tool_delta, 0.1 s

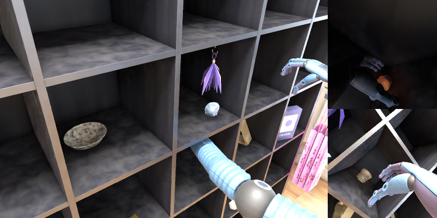R 496 417 894, -34 72 60, -43 -69 58, 69, tips 15 0 143, 23 84 142, 6 84 142, -10 84 138. L -31 863 967, -39 92 -1, 91 38 -18, 99, tips 15 16 141, 23 -98 143, 6 -98 142, -10 -99 137. Camera 914, 0 52 85, 100 -1 0

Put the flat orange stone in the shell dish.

R500500500500500500501t500499499i500500500m500500500r500500500 L503496503500499503499t500500500i500500500m500500500r500500500
